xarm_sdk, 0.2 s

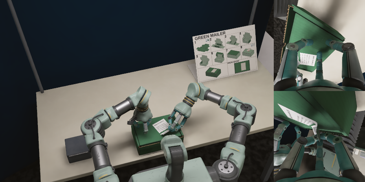R 461 -154 114, -42 71 -57, -89 -45 10, 0, tips 0 -4 146, 8 5 146, -5 5 146. L 518 -21 107, 1 0 -100, 51 86 0, 40, tips 0 29 146, 24 -14 146, -24 -14 147. Base. Camera -491 229 1409, 69 -16 -70, -26 -96 -4
right.set_servo_cartesian([461.1, -154.2, 113.7, 170.2, 54.8, -71.3])
right.set_gripper_position(0)
right.move_thumb(0.0, -4.0, 145.8)
right.move_index(7.7, 4.7, 146.3)
right.move_middle(-5.2, 4.7, 145.8)
left.set_servo_cartesian([517.8, -21.0, 106.7, 180.0, 0.5, 149.4])
left.set_gripper_position(241)
left.move_thumb(0.0, 28.6, 146.4)
left.move_index(24.3, -13.7, 146.3)
left.move_middle(-24.4, -13.8, 146.7)
base.move(0.0, 0.0, 0.0)

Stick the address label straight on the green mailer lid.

right.set_servo_cartesian([461.3, -154.5, 112.4, 170.1, 54.5, -71.4])
right.set_gripper_position(202)
right.move_thumb(0.0, 20.8, 127.8)
right.move_index(-23.0, -13.2, 118.5)
right.move_middle(23.8, -14.2, 117.9)
left.set_servo_cartesian([517.1, -17.2, 91.4, 179.9, 0.2, 149.3])
left.set_gripper_position(240)
left.move_thumb(0.0, 28.3, 146.3)
left.move_index(24.5, -13.7, 146.2)
left.move_middle(-24.2, -13.5, 146.5)
base.move(-0.1, 0.1, 0.0)
